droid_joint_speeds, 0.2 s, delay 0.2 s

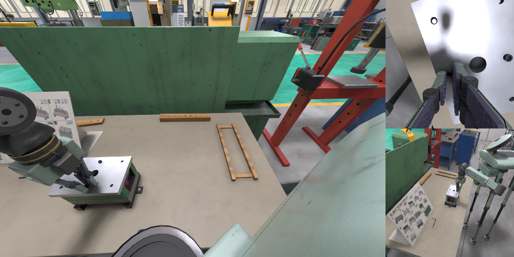R joints -89 106 59 128 58 102 -88, 522 105 154, 1 0 -100, 65 -76 0, 8. Torso joints 618. Base. Camera 225 -48 503, 61 -42 -67, -57 -82 0

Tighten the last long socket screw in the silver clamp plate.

[-0.02, -0.09, -0.01, 0.00, 0.06, 0.05, 2.17, 0.95, 0.008, 0.000, 0.000, 0.00]
